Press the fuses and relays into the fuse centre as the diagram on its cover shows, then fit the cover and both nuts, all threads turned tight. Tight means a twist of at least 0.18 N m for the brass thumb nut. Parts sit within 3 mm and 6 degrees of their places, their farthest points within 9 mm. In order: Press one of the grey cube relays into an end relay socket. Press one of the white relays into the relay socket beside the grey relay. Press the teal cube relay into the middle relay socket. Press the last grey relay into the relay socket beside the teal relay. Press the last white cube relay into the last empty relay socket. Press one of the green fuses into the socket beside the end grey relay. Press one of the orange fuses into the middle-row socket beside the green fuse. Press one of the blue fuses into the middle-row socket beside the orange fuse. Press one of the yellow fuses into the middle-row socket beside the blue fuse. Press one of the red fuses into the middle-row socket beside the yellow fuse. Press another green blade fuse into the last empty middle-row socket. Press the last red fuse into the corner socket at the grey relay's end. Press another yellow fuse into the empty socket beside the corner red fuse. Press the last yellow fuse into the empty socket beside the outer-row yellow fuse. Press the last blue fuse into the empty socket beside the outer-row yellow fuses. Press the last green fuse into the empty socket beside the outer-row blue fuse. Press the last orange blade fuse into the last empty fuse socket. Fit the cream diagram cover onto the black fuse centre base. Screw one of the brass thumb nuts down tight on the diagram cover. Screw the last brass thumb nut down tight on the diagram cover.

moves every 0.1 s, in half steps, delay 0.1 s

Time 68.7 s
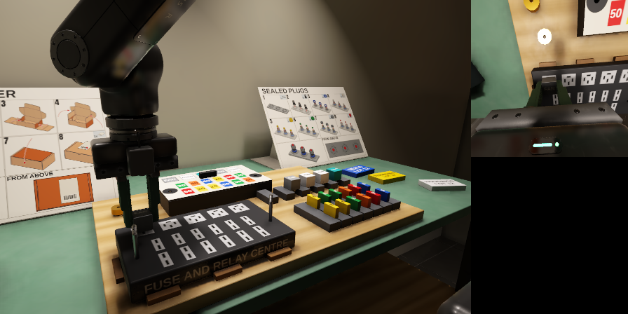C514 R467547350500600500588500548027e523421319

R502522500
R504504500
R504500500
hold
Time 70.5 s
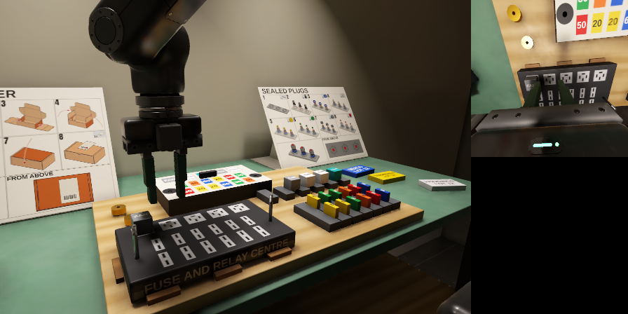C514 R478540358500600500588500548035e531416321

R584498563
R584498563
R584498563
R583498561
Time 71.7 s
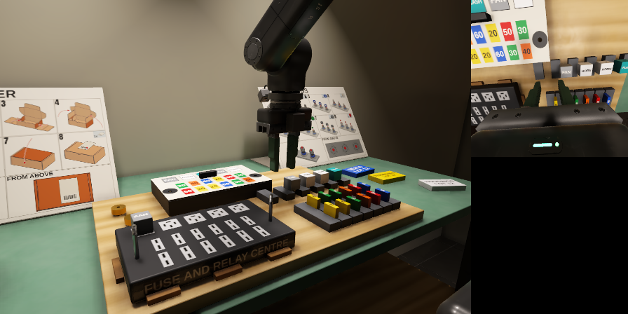C514 R532540399500600500588500548035e555410344

R579518560
R564530547
R535544524
R513542509
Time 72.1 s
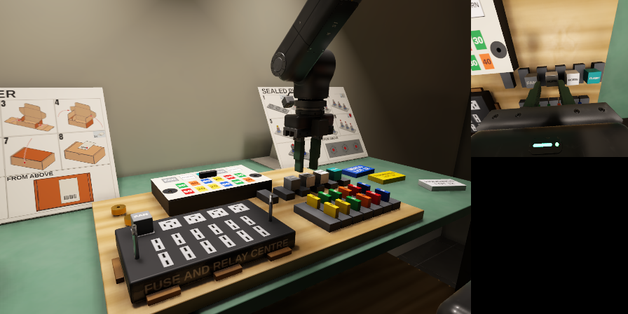C514 R547546410500600500588500548035e561413354

R504530500
R502516498
hold
hold
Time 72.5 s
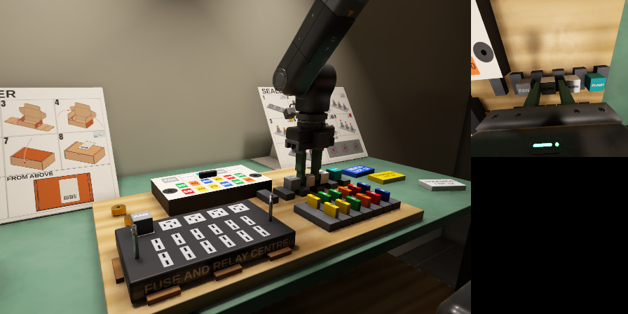C514 R548552410500600500588500548035e559417358

R500498498
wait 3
R500498498
hold
R500500498
R500500498
hold
R500498498500500502465
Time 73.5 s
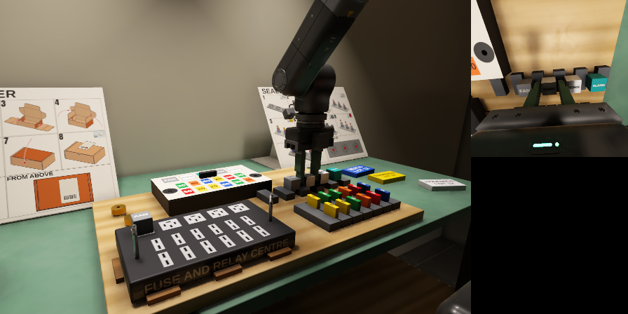C514 R547552410500600500588500548035e559417358

hold
hold
hold
hold
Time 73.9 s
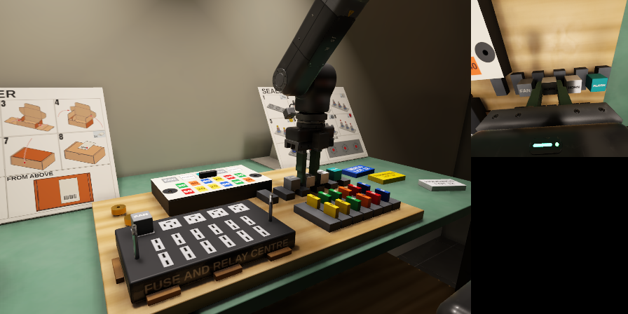C514 R547552410500600500588500548027e559417358

hold
R502494498
R502470498
R498444496
R478434482
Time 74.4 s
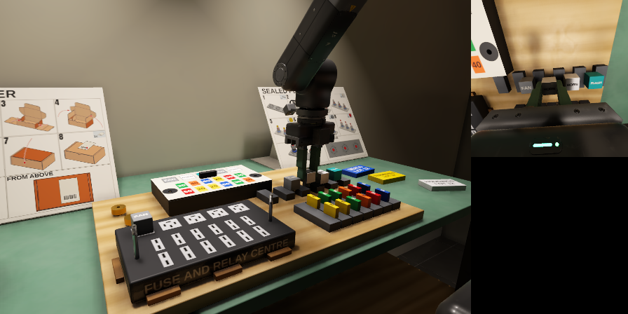C514 R547548410500600500588500548027e560416357

R456442463
R436466447
R427488438
R422500436
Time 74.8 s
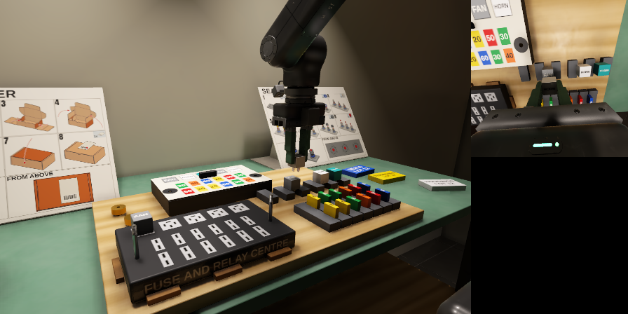C514 R536538402500600500588500548027e560410346

R420498436
R420498434
R422498434
R424500436
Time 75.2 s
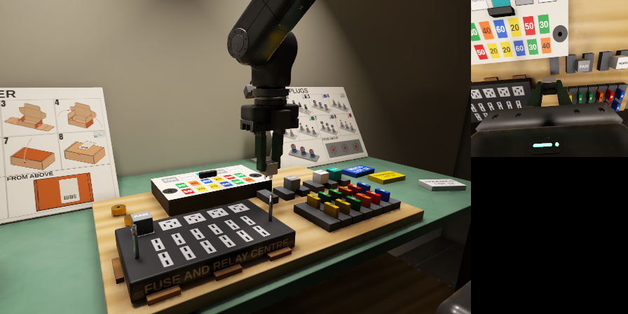C514 R519538388500600500588500548027e553409338

R422500436
R422498436
R422498434
R424500434
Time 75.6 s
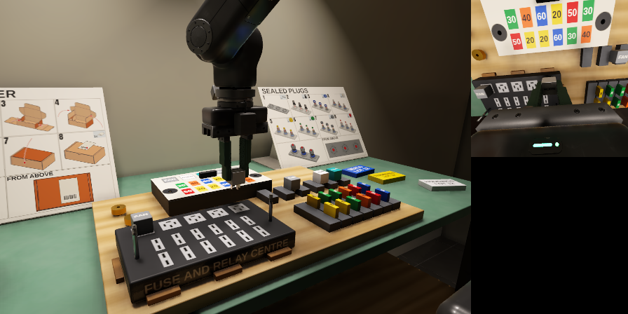C514 R502538375500600501588500548027e545410331

R424502436
R422504436
R425506438
R442514450
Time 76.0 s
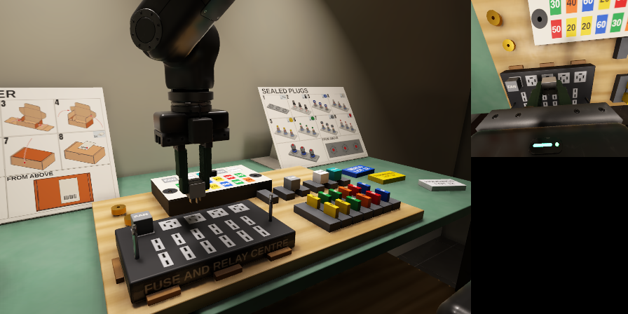C514 R484539361500600500588500548027e537413324

R462520466
R482518484
R496512496
hold
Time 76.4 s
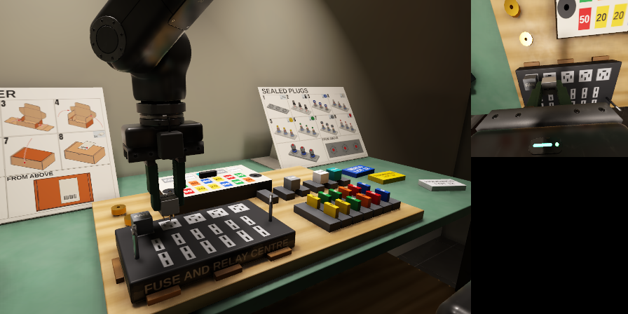C514 R476543355500600500588500548027e530416321

hold
R504498500
hold
R502498500
hold
R502504500
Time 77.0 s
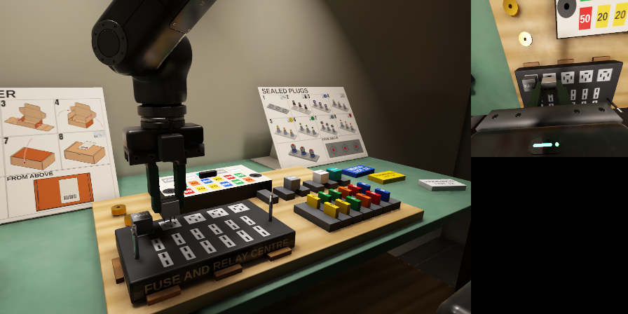C514 R477544355500600500588500548027e530417321

R502512500
R502520500
R502524500
R502532500
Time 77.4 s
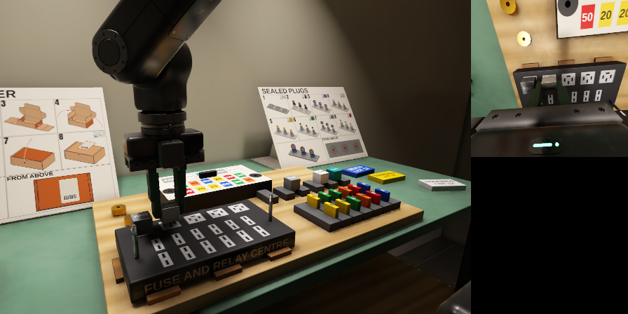C514 R477546355500600500588500548027e528418321

R502540500
R502534500
R502508500
R502500500
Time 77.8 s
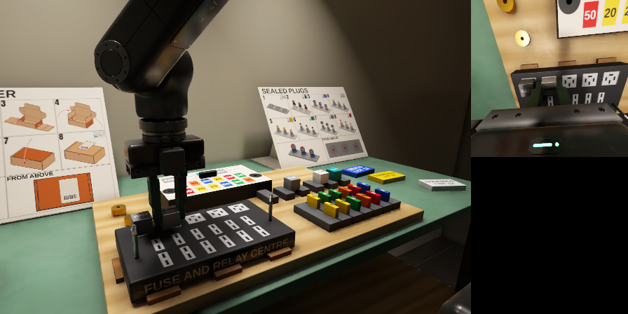C514 R477548355499600500588500548027e526419322

hold
hold
R502500500500502498510
R502500500500502498508
R502500500500500500500
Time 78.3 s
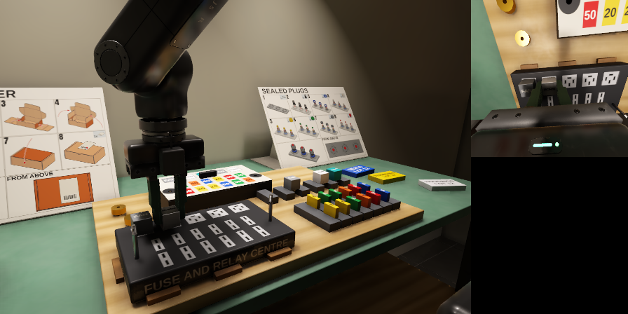C514 R477548355500600500588500548027e527419322

hold
R502494500
R504474500
R508452503
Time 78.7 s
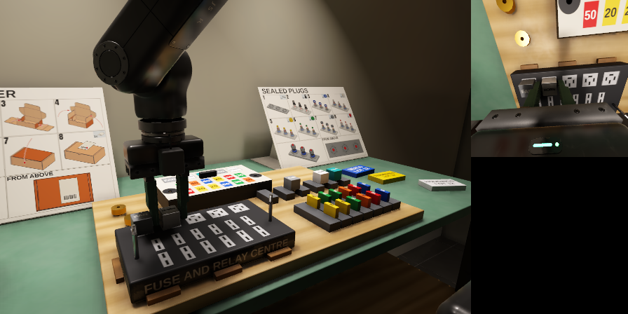C514 R476548355500600500588500548035e527419322

R533450523
R559460544
R579478556
R585492559
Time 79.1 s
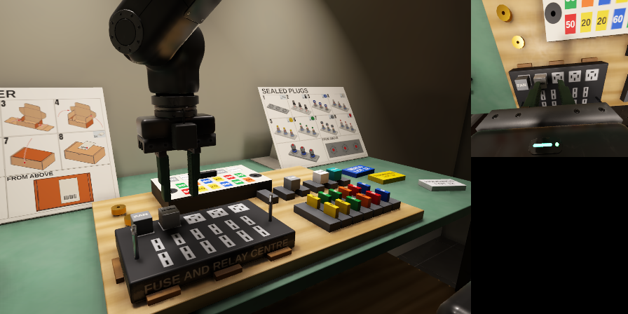C514 R483539360500600500588500548035e535413323

R585498561
R586498563
R588498563
R588500563
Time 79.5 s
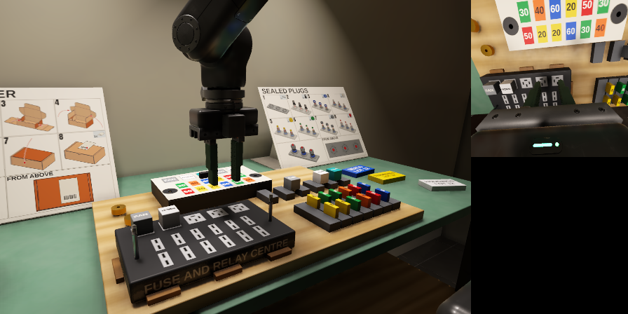C514 R501538373500600500588500548035e544410329

R585500561
R585498561
R585498561
R585498561
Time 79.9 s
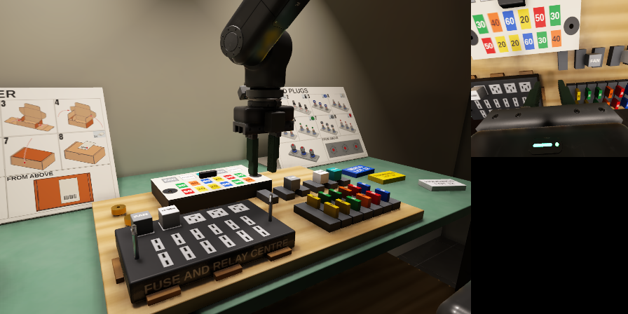C514 R522538388500600500588500548035e554408338

R585500561
R583500561
R584500563
R585502561
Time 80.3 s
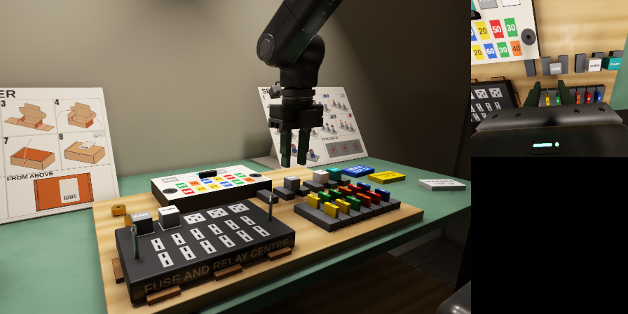C514 R538538400500600500588500548035e560409344

R585506561
R583508561
R581518559
R574530554
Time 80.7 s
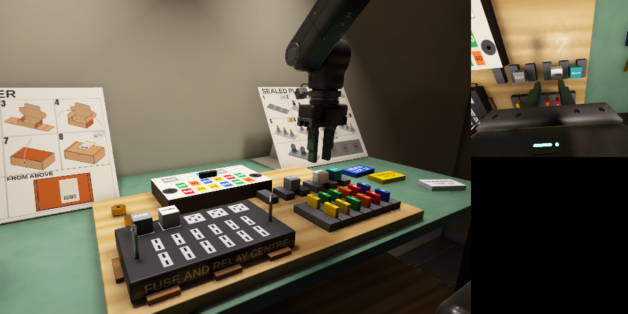C514 R556540413500600500588500548035e568411353

R548544533
R522548514
R504538502
R500524498
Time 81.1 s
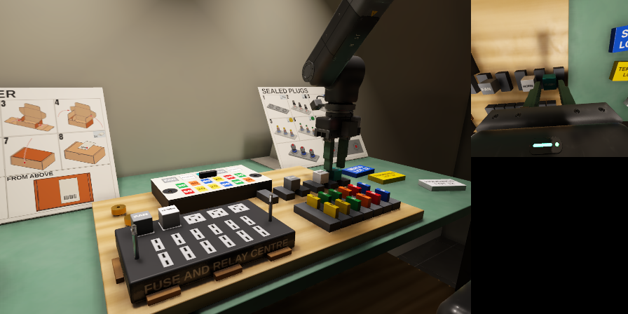C514 R567548421500600500588500548035e571417364

R500510496500500500500
hold
hold
R500498498500500500465
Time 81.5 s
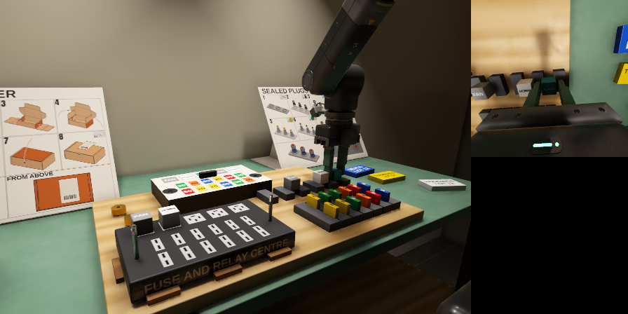C514 R568552421500600500588500548035e570419366

hold
hold
hold
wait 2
R500494498
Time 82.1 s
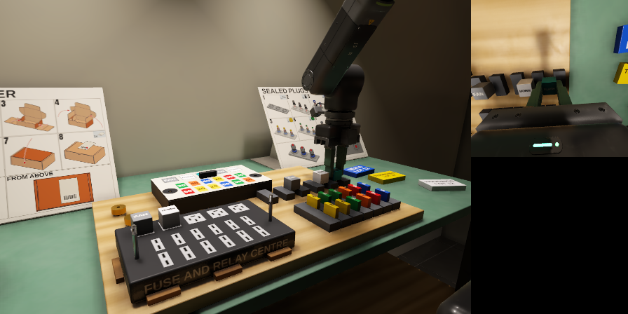C514 R567552421500600500588500548027e570419366

R500470498
R498444496
R478434480
R454442463
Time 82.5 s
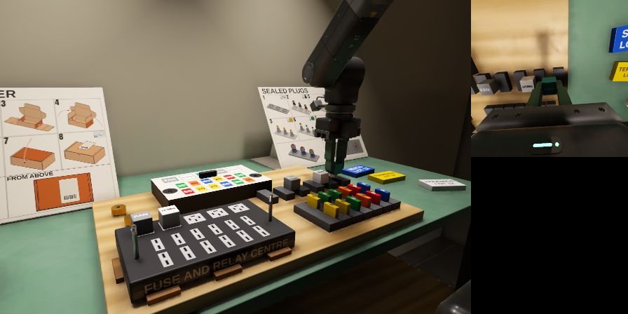C514 R567546421500600500588500548027e571416362

R434466447
R423488438
R418498437
R420498436
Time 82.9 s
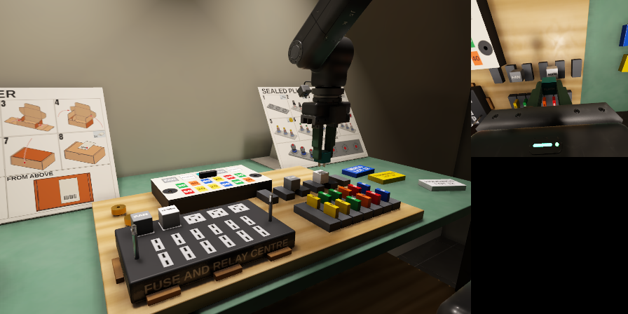C514 R554538411500600500588500548027e567410351

R420498434
R418498435
R420500436
R420500436
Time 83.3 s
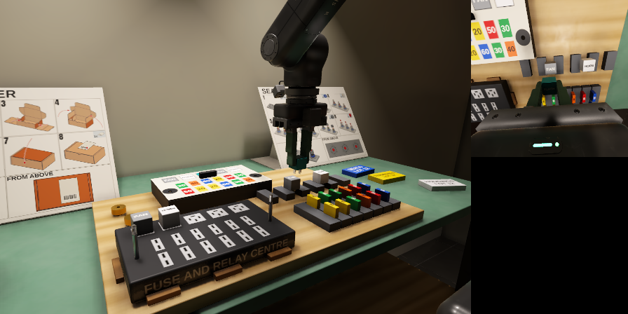C514 R536538398500600500588500548027e559408343

R420498436
R420498436
R420498436
R420500436
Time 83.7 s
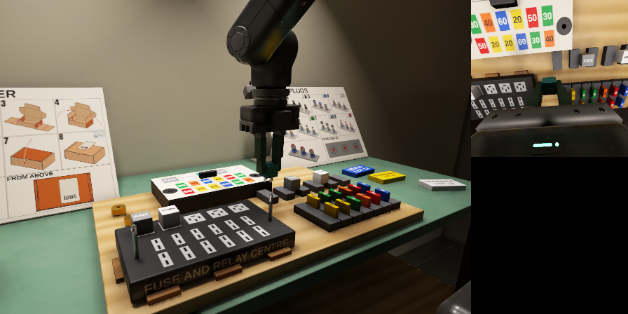C514 R518538384500600500588500548027e552408335

R420500436
R420502436
R420502436
R425506438
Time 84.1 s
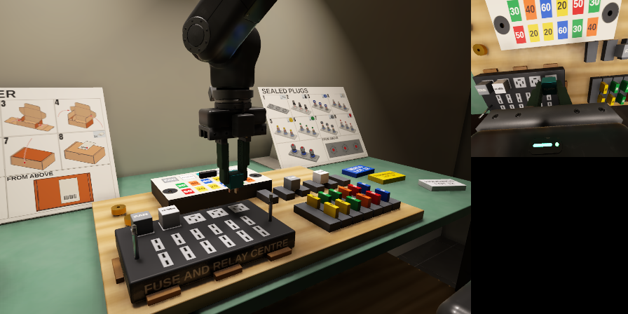C514 R500538371500600500588500548027e544410328

R440514452
R460520468
R480518484
R495514494
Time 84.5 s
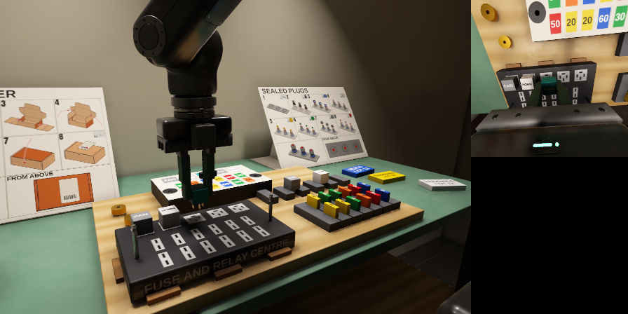C514 R487542360500600500588500548027e536413324

hold
hold
hold
hold
hold
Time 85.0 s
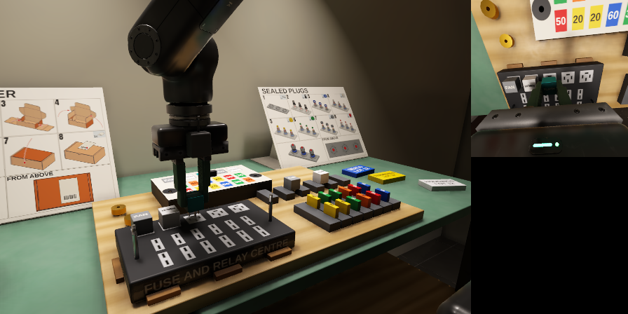C514 R486544360500600500588500548027e534414324

R504498500
hold
R504498502
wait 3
R502508498
R504518498
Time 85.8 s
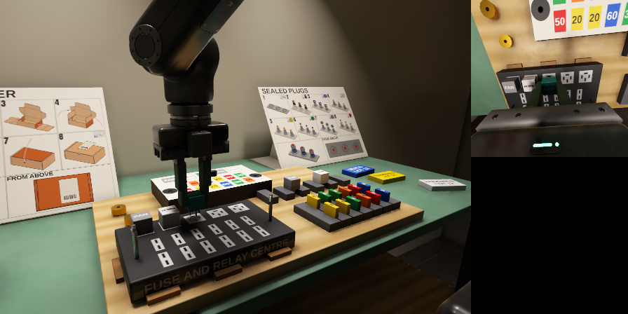C514 R486544360500600500588500548027e534415324

R504524500
R502524500
R502534500
R502538500
